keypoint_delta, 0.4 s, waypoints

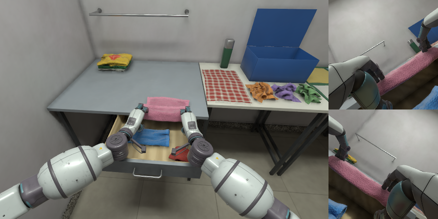R 105 590 604, -3 67 74, -4 -74 67, 62, tips 21 17 153, 30 99 154, 6 100 154. L -109 588 622, 16 67 72, -16 74 -65, 62, tips 21 -17 153, 30 -99 155, 6 -99 155. Base. Head 5 40. Camera 1361, 0 64 77, 100 0 0

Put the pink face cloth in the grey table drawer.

R500504502500503497500497503t500500500i500500500 L501503502499504497500497503t500500500i501500500 B500500500 E500500
